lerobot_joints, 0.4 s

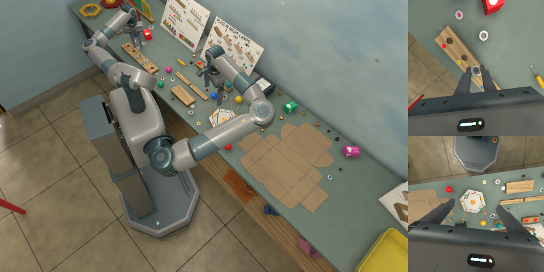R joints 107 9 -79 109 -70 97 -78, 438 61 296, 0 0 -100, 0 100 0, 128. L joints 120 112 -106 84 79 -100 48, 244 830 94, 1 -1 -100, 97 -25 1, 28. Torso joints 638. Base. Camera -2 -732 1364, 23 47 -85, 90 -43 1
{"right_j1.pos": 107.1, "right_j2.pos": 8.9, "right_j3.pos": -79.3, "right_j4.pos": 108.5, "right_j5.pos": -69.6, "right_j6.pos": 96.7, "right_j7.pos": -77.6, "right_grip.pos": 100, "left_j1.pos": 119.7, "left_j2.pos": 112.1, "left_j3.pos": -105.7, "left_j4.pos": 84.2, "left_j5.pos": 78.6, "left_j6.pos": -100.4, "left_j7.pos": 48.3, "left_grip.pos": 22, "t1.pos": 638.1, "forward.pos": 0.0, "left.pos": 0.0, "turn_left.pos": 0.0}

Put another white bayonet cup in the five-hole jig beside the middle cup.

{"right_j1.pos": 107.2, "right_j2.pos": 9.0, "right_j3.pos": -79.3, "right_j4.pos": 108.5, "right_j5.pos": -69.5, "right_j6.pos": 96.7, "right_j7.pos": -77.6, "right_grip.pos": 100, "left_j1.pos": 120.6, "left_j2.pos": 112.7, "left_j3.pos": -107.7, "left_j4.pos": 76.1, "left_j5.pos": 76.5, "left_j6.pos": -97.6, "left_j7.pos": 48.4, "left_grip.pos": 14, "t1.pos": 637.7, "forward.pos": 0.0, "left.pos": 0.0, "turn_left.pos": 0.0}
